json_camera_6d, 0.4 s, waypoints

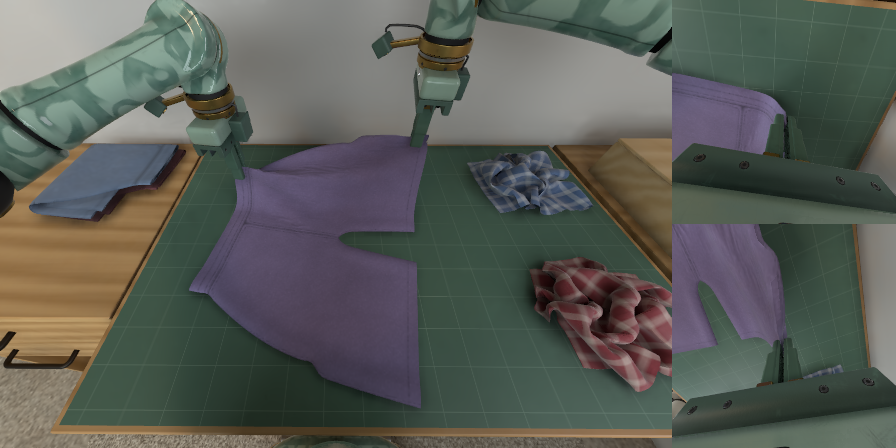R 146 -155 450, -1 62 79, 15 -78 61, 3. L -187 -103 485, 1 62 79, 16 -78 61, 4. Base. Head 0 52. Camera 1190, 0 -62 -78
{"right": {"position": [0.146, -0.155, 0.450], "rotation": [-0.988, -0.126, 0.089, 0.154, -0.777, 0.611], "gripper": 0.003}, "left": {"position": [-0.187, -0.103, 0.485], "rotation": [-0.988, -0.118, 0.101, 0.156, -0.776, 0.611], "gripper": 0.004}, "base": [0.000, 0.000, 0.000], "head": [0.002, 0.901]}

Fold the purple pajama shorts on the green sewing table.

{"right": {"position": [0.139, -0.139, 0.401], "rotation": [-0.988, -0.129, 0.091, 0.157, -0.777, 0.609], "gripper": 0.000}, "left": {"position": [-0.190, -0.098, 0.462], "rotation": [-0.988, -0.120, 0.098, 0.155, -0.779, 0.607], "gripper": 0.001}, "base": [0.000, 0.000, 0.000], "head": [0.002, 0.902]}
